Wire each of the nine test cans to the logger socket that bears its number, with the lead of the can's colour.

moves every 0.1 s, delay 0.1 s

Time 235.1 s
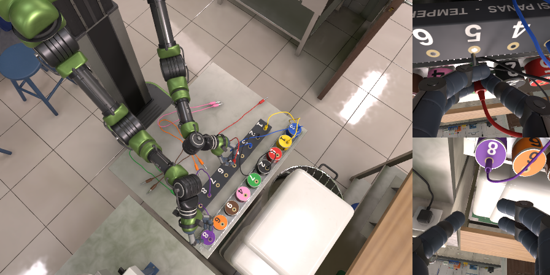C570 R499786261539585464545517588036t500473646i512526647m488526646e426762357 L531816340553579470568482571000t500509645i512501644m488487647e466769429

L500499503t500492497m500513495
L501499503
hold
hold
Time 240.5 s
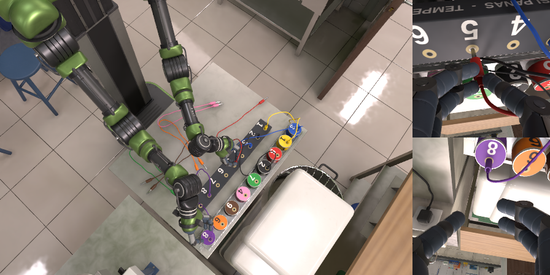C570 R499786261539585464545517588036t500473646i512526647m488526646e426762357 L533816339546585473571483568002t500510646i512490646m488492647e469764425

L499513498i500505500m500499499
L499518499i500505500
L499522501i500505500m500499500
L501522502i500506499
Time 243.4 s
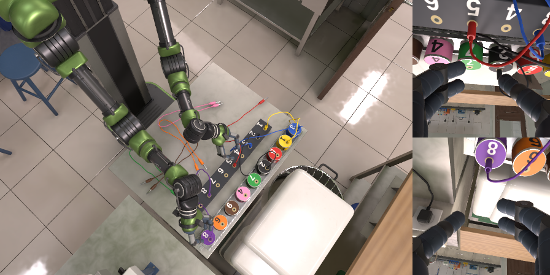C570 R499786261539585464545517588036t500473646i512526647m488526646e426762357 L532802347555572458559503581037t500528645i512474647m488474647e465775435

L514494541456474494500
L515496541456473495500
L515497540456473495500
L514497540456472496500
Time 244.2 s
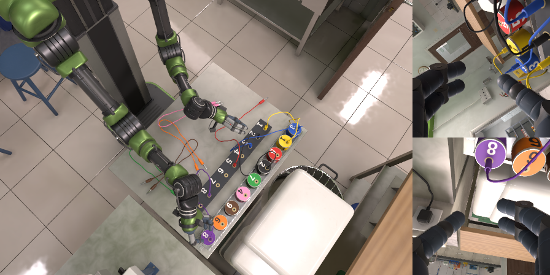C570 R499786261539585464545517588036t500473646i512526647m488526646e426762357 L543798373591515461512580559036t500527645i512474647m488474647e459790463

L515499538456470499500
L515500538456470500500
L515501537456469501500
L515503537456469501500
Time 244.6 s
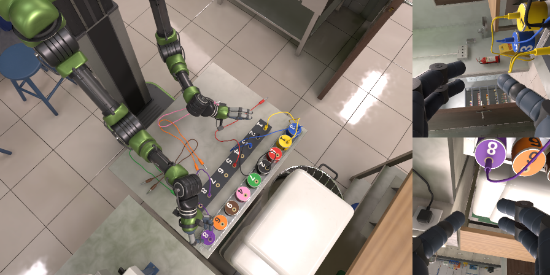C570 R499786261539585464545517588036t500473646i512526647m488526646e426762357 L548797386600502490499599513036t500527645i512474647m488474647e458791468

L515505536457469502500
L515506536457470503500
L515508535457470504500
L515510534457470504500
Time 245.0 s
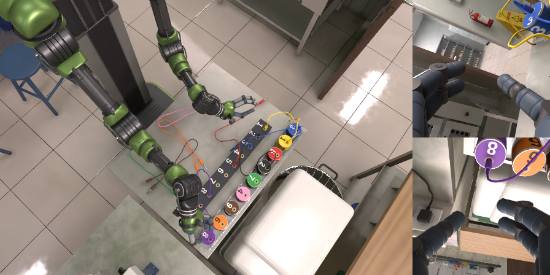C570 R499786261539585464545517588036t500473646i512526647m488526646e426762357 L554799399597509524501593462036t500527645i512474647m488474647e460791468

L514513531458469504500
L512519527458469505500
L510527521459470506500
L510542517463473506500
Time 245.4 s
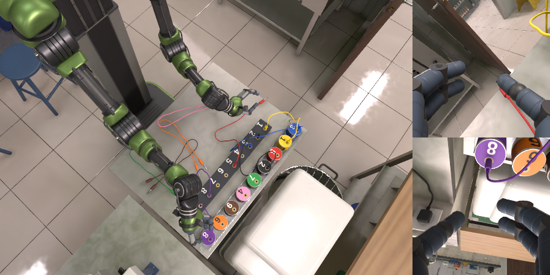C570 R499786261539585464545517588036t500473646i512526647m488526646e426762357 L558804408584529545514568429036t500527645i512474647m488474647e463791468

L512554515468477505500
L516557515477484504500
L518550516485490502500
L516537515
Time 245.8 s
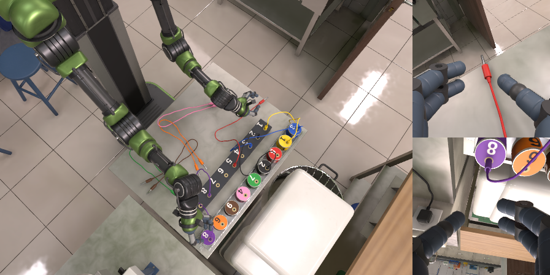C570 R499786261539585464545517588036t500473646i512526647m488526646e426762357 L562821413568553551534539414036t500527645i512474647m488474647e465790469

L512524512
L507512507499500500500
hold
hold
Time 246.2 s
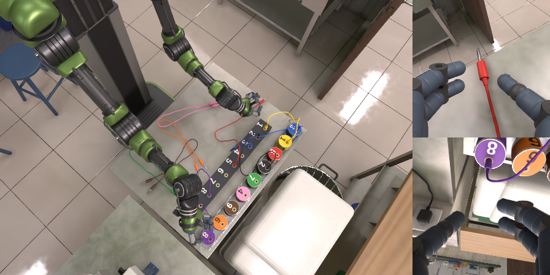C570 R499786261539585464545517588036t500473646i512526647m488526646e426762357 L567831417565557550537534413036t500527645i512474647m488474647e467790470

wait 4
L499499500
hold
hold
hold
L504506505499500501500t500496500i500504500m500504500
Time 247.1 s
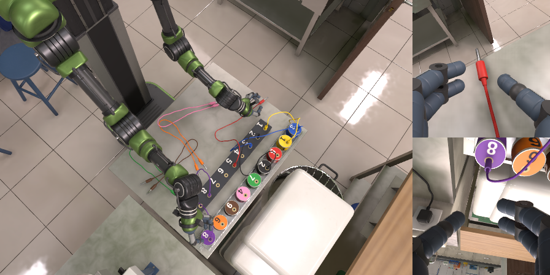C570 R499786261539585464545517588036t500473646i512526647m488526646e426762357 L567832417565557550537534413036t500527645i512474647m488474647e467790470

L509513509t500495500i500505500m500505500
L512517511t500495500i500505500m500505500
L512516510t500495500i500505500m500505500
L508511508t500495500i500505500m500505500
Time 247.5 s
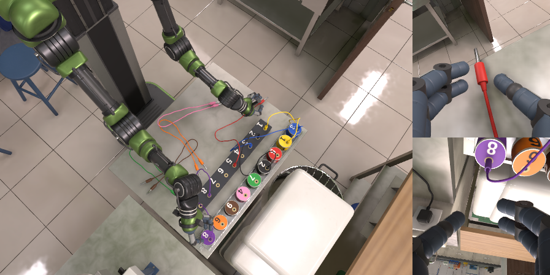C570 R499786261539585464545517588036t500473646i512526647m488526646e426762357 L570836420565558550537533413027t500523645i512479647m488478647e468790470

L504507505t500496500i500505500m500505500
Lt500497501i500505500m500505500
Lt500497501i500505500m500505500
L499505503t500498501i500505500m500505500
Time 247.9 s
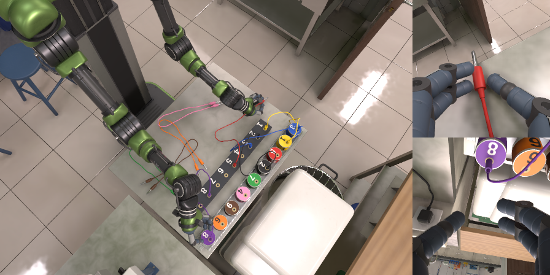C570 R499786261539585464545517588036t500473646i512526647m488526646e426762357 L572837420565558549537532413013t500515644i512484647m488484647e469790470

Lt500497501i500505500m500505500
Lt500497501i500505500m500506500
Lt500502501i500505500m500501500
L499504503i500505500
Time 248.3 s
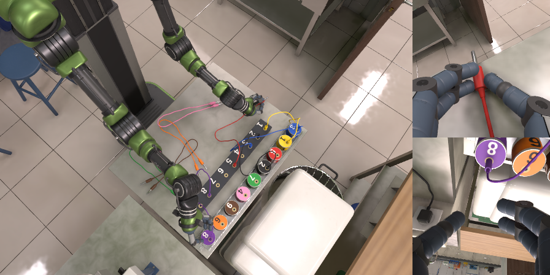C570 R499786261539585464545517588036t500473646i512526647m488526646e426762357 L572837420565558549537533413006t500511646i512490647m488486647e469790470

Li500506500m500500499
Lt500491497i500506497m500509497
L499503503t500482492i500511494m500516494
Lt500476487i500515491m500522491
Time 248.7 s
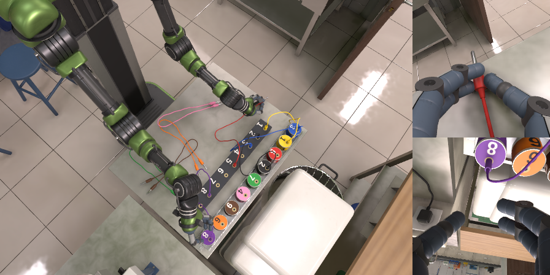C570 R499786261539585464545517588036t500473646i512526647m488526646e426762357 L572837420565558549537533413001t500510645i512496646m488486647e469790470

Lt500479488m500523490
Lt500481489
Lt500482490i500509495m500524489
hold
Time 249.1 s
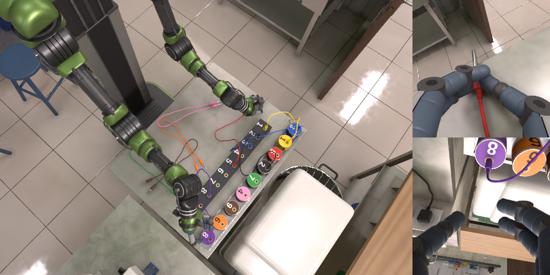C570 R499786261539585464545517588036t500473646i512526647m488526646e426762357 L572837420565558549537533413000t500506643i512501643m488486647e469790470

Lt500483491
L498502502500500500500
L498499501502501500500
L496493500506504499500
L494485497511508497500
L493475494517513495500t500488494i500505497m500521491
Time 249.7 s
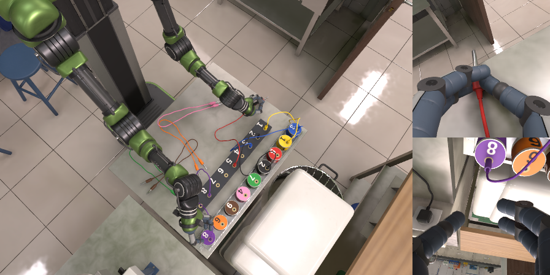C570 R499786261539585464545517588036t500473646i512526647m488526646e426762357 L571836421567555550535537414000t500506643i512501643m488486647e469790470

L491469493522517494500t500494498i500500499m500516494
L490464492528521493500t500496499i500499500m500515494
L489461491533524492500
L489458491537527492500t500494498
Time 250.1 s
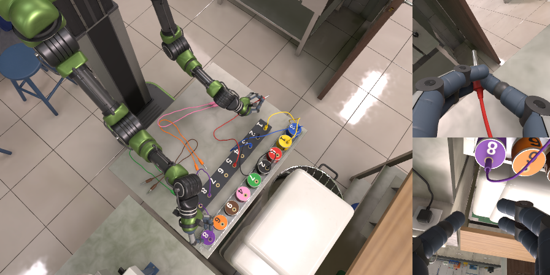C570 R499786261539585464545517588036t500473646i512526647m488526646e426762357 L569825418580537547521557421000t500508644i512499643m488486647e465791472

L490458492539528492500
L492458492540528492500
L494460491540528492500
L498463488541528492500m500513495
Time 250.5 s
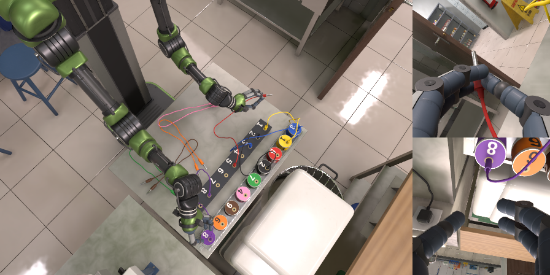C570 R499786261539585464545517588036t500473646i512526647m488526646e426762357 L566812415594513532507583445000t500508644i512499643m488487647e460793476

L502468483541528493500
L506473476542528493500
L509478470542528494500
L511482465542528494500
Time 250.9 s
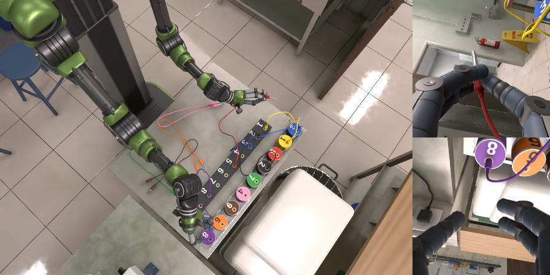C570 R499786261539585464545517588036t500473646i512526647m488526646e426762357 L567800407600495496505600494000t500508644i512499643m488487647e458793479

L513485463542527495500
L513487461543527495500
L514487460543527496500t500492497i500502500m500515494
L514488460543527496500
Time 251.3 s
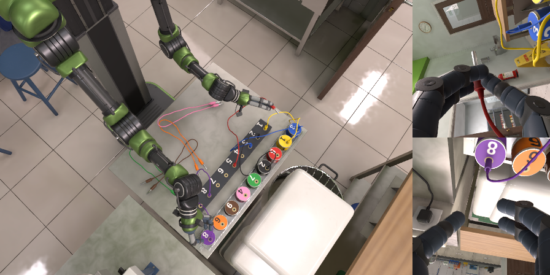C570 R499786261539585464545517588036t500473646i512526647m488526646e426762357 L571795393593499463517590539000t500508644i512499643m488487647e462792475

L514489459543526497500t500493497i500501500m500514494
L514490459544526497500
L514491458544525497500t500491496i500502499m500516494
L514494458544525498500t500492497i500501499m500515494
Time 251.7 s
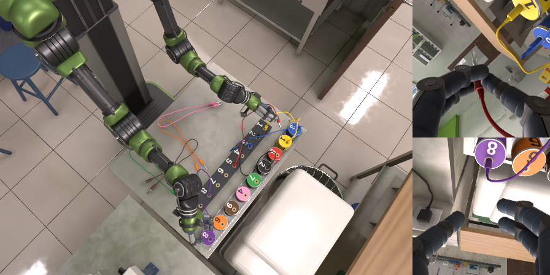C570 R499786261539585464545517588036t500473646i512526647m488526646e426762357 L575792380580517443535565568000t500508644i512499644m488487647e470788465

L514496458544525498500t500489495i500502499m500513495
L513500459544525498500t500491496i500501500m500512496
L512505462545525499500
L510514467543523499500t500489494i500503498m500514494
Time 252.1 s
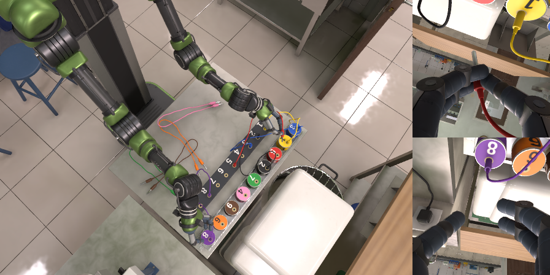C570 R499786261539585464545517588036t500473646i512526647m488526646e426762357 L581792363561550439561519577000t500508644i512499644m488486648e481780452

L508523474539520499500t500486493i500505497m500517493
L505531483532517499500t500484492i500507496m500519492
L502533491523512499500t500482491i500508496m500521491
L500530497515508500500t500481489i500510495m500523490
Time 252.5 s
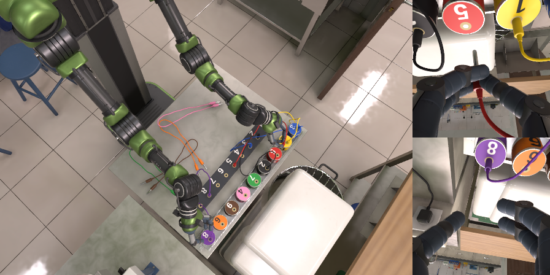C570 R499786261539585464545517588036t500473646i512526647m488526646e426762357 L583801355549574454578487562000t500506643i512500643m488486648e488768439

L499522500509505500500t500482490i500509495m500522490
L499513501t500488494i500504498m500517493
L500506501t500493497i500500501m500513495
hold
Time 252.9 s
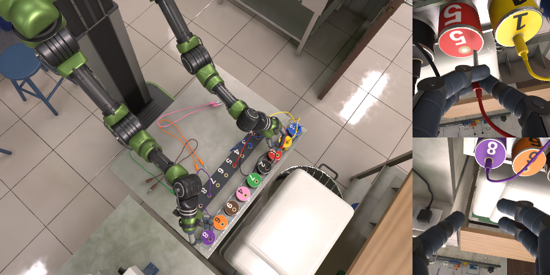C570 R499786261539585464545517588036t500473646i512526647m488526646e426762357 L583808354547579460581480555000t500506643i512501643m488486648e490765436

Li500501500
Li500502499
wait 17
L497499498500499501500
L495500495
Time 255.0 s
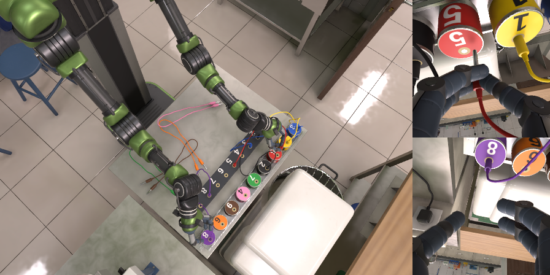C570 R499786261539585464545517588036t500473646i512526647m488526646e426762357 L583809354547579460581480555000t500507644i512499644m488486648e490765436

L493500493500498502500
L494501493500498502500
L497501493500498502500
L500502495
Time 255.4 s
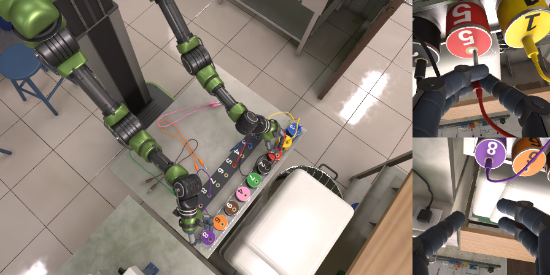C570 R499786261539585464545517588036t500473646i512526647m488526646e426762357 L582809352546580461580482557000t500507644i512499644m488486648e490763434

L502504497
L502505499
L501505500
L499506501
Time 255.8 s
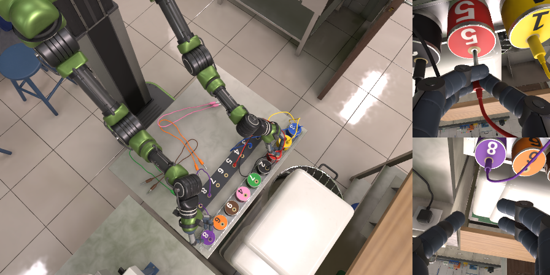C570 R499786261539585464545517588036t500473646i512526647m488526646e426762357 L582811350546580461580483558000t500507644i512499644m488486648e492759432

L499505501
L498504502
L499504502
L499504502
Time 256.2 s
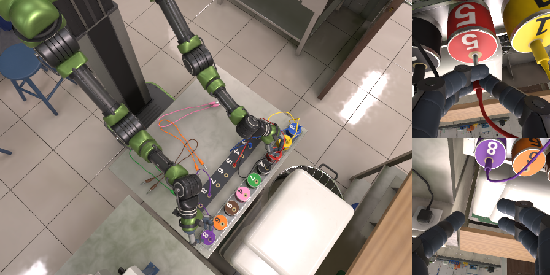C570 R499786261539585464545517588036t500473646i512526647m488526646e426762357 L582813350546580461580482558000t500507644i512499644m488486648e492759431

L499505502
L499506502t500491496i500503499m500515495
L499507502t500488494i500504497m500517493
L499507502t500486493i500506496m500519492
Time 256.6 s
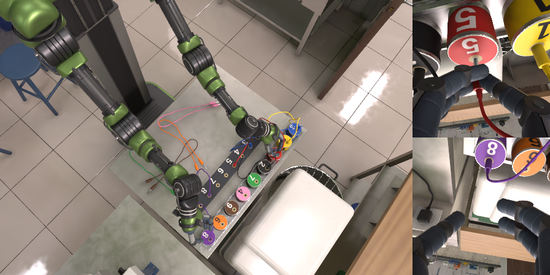C570 R499786261539585464545517588036t500473646i512526647m488526646e426762357 L582815350546580461580482558000t500507644i512500644m488486648e492759431

Lt500484491i500508496m500520491
L499504502t500482490i500509495m500522490
Lt500480489i500511495m500524489
hold
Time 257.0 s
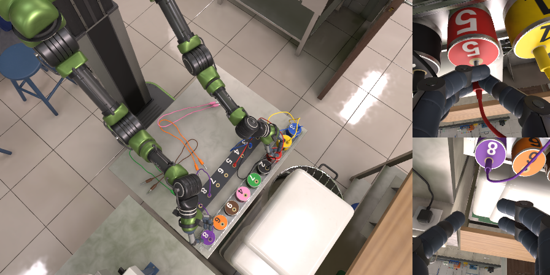C570 R499786261539585464545517588036t500473646i512526647m488526646e426762357 L582816350546580461580483558000t500506643i512501643m488486648e492758431

hold
L499501502t500483491i500507496m500522490
L499499502501501501500t500494496i500498499m500513494
L500496501503505502500t500506501i500488503m500503498
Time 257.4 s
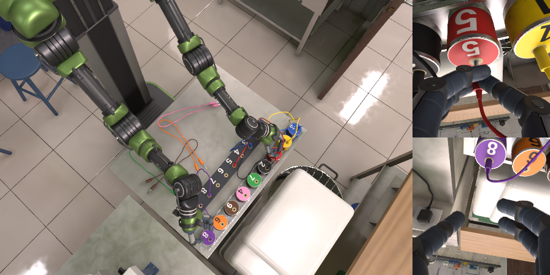C570 R499786261539585464545517588036t500473646i512526647m488526646e426762357 L582816350546580461580483558000t500506643i512501643m488486648e492758431

L501492500504510503500t500510503i500484504m500499499
L502489499506513503500t500511503m500499499
L502487498505514503500t500509502i500492502m500499499
L501490499504510502500t500504500
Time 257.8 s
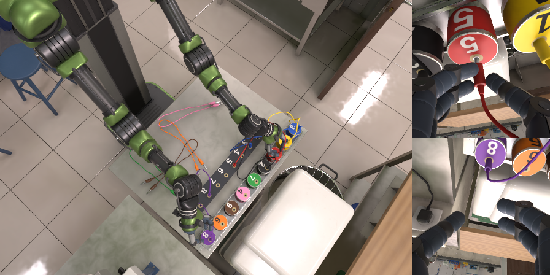C570 R499786261539585464545517588036t500473646i512526647m488526646e426762357 L583814349539583461586482548012t500515646i512487647m488485647e493758432

Lt500501500
Lm500499500
Lt500499500
hold
Lt500499500
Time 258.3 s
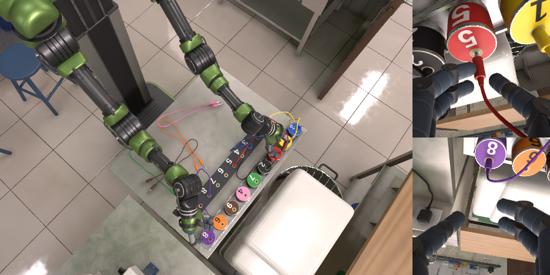C570 R499786261539585464545517588036t500473646i512526647m488526646e426762357 L583812349535585460589482541014t500516646i512485647m488485646e494758432

Lt500499500
hold
L499499503t500499500
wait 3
Lt500496500i500505500m500503500
L499499501t500495500m500504500
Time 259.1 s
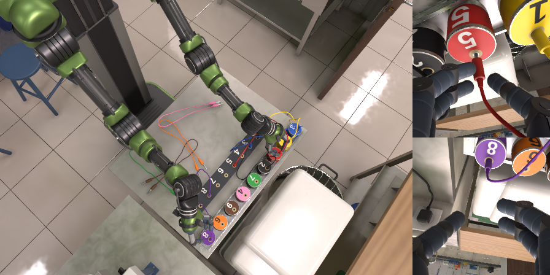C570 R499786261539585464545517588036t500473646i512526647m488526646e426762357 L583812349535585460589482541013t500516645i512485647m488485646e494758432

Lt500495500i500506500
Lt500495500i500506500m500504501
Lt500495500i500506500m500504501
L499500502t500499500i500506500m500505500
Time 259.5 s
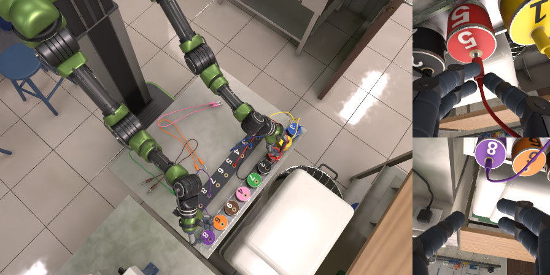C570 R499786261539585464545517588036t500473646i512526647m488526646e426762357 L583812349535585460589482541003t500510646i512491647m488489647e494758432

L499502502i500501499m500506500
L499506502t500498499i500503498m500502499
L499510501t500492497i500507497m500505498
L499515502
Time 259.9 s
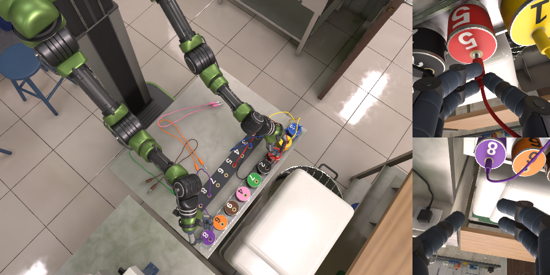C570 R499786261539585464545517588036t500473646i512526647m488526646e426762357 L583813349535585460589482541001t500510646i512493647m488492647e494758432

L498519502
L499522503
L499519502
hold
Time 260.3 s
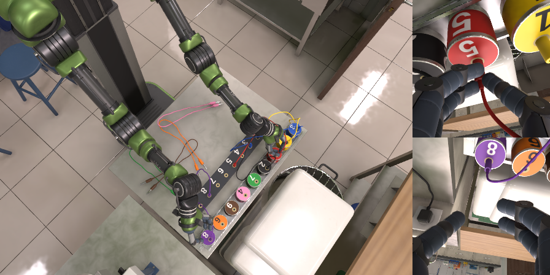C570 R499786261539585464545517588036t500473646i512526647m488526646e426762357 L583816349536584460589482541000t500510646i512495647m488492647e495757431

L500509502
L500501501
L500496501
L499492501
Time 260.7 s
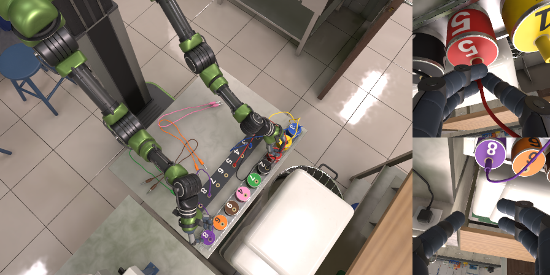C570 R499786261539585464545517588036t500473646i512526647m488526646e426762357 L583816349536584460589482541000t500509645i512498645m488492647e495757431

hold
L498493501
Lt500494497i500502499m500507497
Lt500493497i500503499
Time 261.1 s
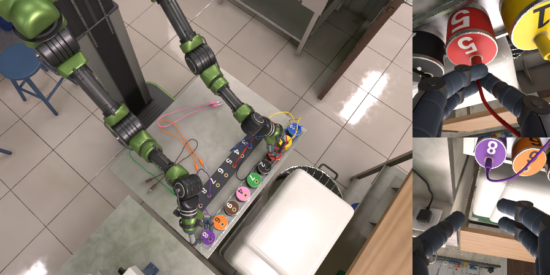C570 R499786261539585464545517588036t500473646i512526647m488526646e426762357 L583814349535585460589482541000t500507645i512499645m488491647e494758432

Lt500492497m500508497
Lt500491496i500504498m500508496
Li500505498m500509496
R499499503501500499500 L499498502t500493497i500502499m500506497
R498499506501501496500 L499499502t500504499i500491501m500497499
R496500512502502490500 Lt500516500i500479501m500486499
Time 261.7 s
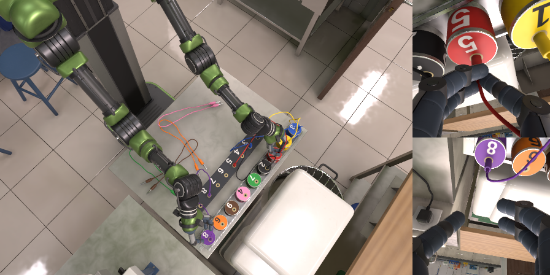C570 R499786261539585464545517588036t500473646i512526647m488526646e426762357 L583814349535585460589482541000t500507645i512499645m488492647e494758432

R494502520504505483500 L498500501t500520501i500476502m500483500
R493504530506507475500 L498497502t500520501i500475502m500483500
R491506538509509468500 L497494503t500515500i500487500m500491500
R490507545511511463500 L496485506t500510500i500495500m500495500
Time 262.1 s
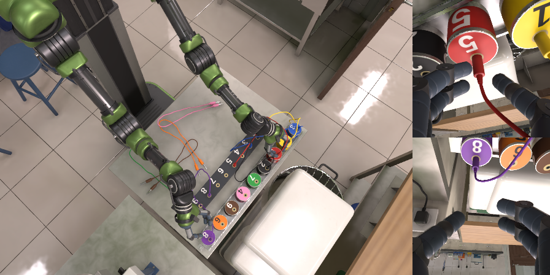C570 R498787267551578465551505586036t500473646i512526647m488526646e421769361 L583814349535585460589482541029t500524646i512478647m488478647e494758432

R490508549514513461500 L494474508i500501500m500497500
R490508551516514460500 L492462510i500501500m500499500
R491509552518515460500 L491451511t500500499
R491510553521516460500 L492447510t500498500m500501500
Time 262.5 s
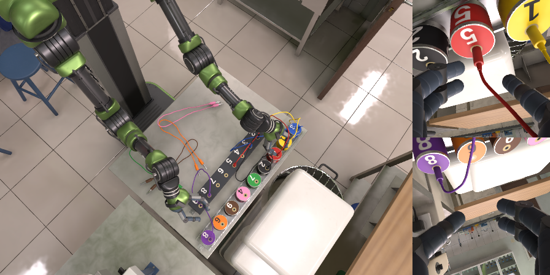C570 R496789282576554465557469576036t500473646i512526647m488526646e407783375 L581807351535585460589482541043t500533646i512474647m488473646e492762434

R491511553523517461500 L493450508t500497500
R491511554525518462500 L496459505t500497500
R491512555527519463500 L497471504t500497500
R492512555529519464500 L498482503t500497500
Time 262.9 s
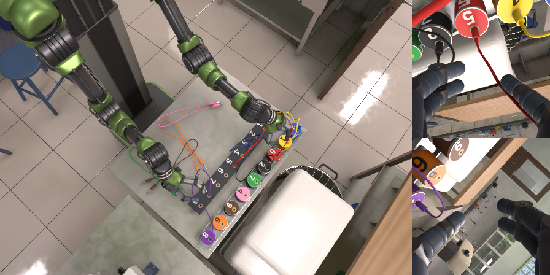C570 R493792300587525458546428552036t500473646i512526647m488526646e394791390 L579790353535585460589482541039t500530645i512474646m488473646e491763435

R492513555531520465500 L499491502
R492515554533520467500 Lt500498500
R492519553535521469500
R493522551537521471500 Lt500499500
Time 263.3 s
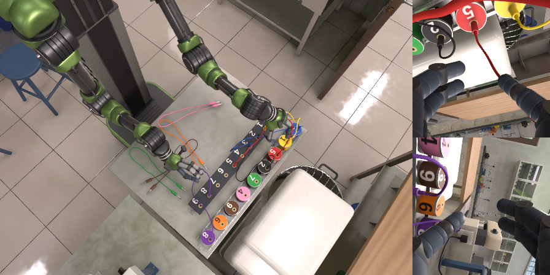C570 R491796318582507443518403514036t500473646i512526647m488526646e381794404 L579786354535585460589483541036t500527645i512474646m488474646e492763435

R493526549538521473500
R494529547540521475500
R494530545540521478500
R494529543541521480500
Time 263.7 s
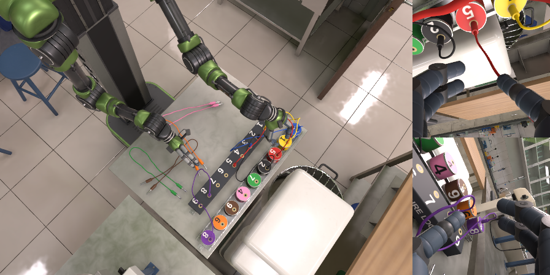C570 R489805335568511427483406470036t500473646i512526647m488526646e372794410 L579786354535585460589482541035t500526645i512474646m488474646e492763435

R494530543541521483500
R495530540541521485500
R497531537541520487500 Lt500501500
R501533525536517490500
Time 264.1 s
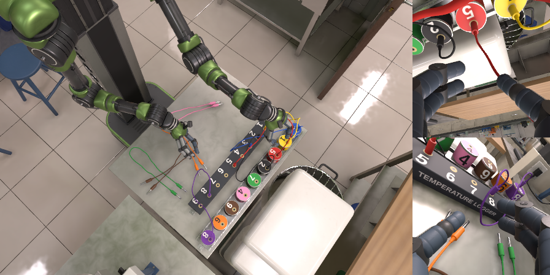C570 R487816349553534422453435440036t500473646i512526647m488526646e368794410 L579786354535585460589482541035t500526645i512474646m488474646e492763435

R508535508527512493500 Lt500501501
R511532494517507496500
R511524488509504498500
R507514490
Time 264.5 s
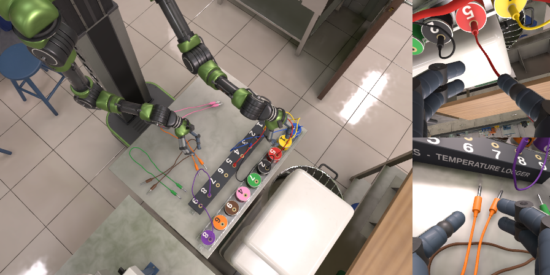C570 R489828354545555430437464431036t500473646i512526647m488526646e371794409 L579786354535585460589482541036t500527646i512474646m488474646e492763435

hold
hold
Lt500500499
hold
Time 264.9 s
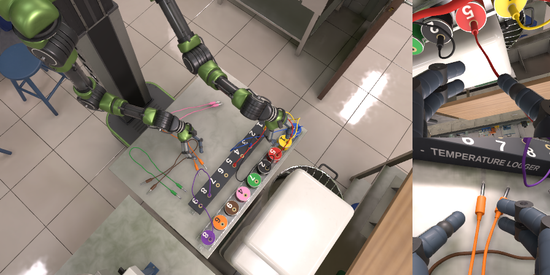C570 R491832351544557431436467431036t500473646i512526647m488526646e374795408 L579786354535585460589482541036t500527646i512474646m488474646e492763435

hold
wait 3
L500499500
hold
hold
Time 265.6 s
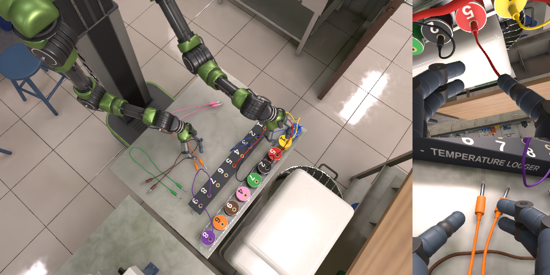C570 R491832351544557431436466431036t500473646i512526647m488526646e374795408 L579786354535585460589483541036t500527645i512474646m488474646e492763435

hold
L499498501
hold
Lt500497500i500503500m500503500
L496499500500500501500t500491497i500507498m500507498
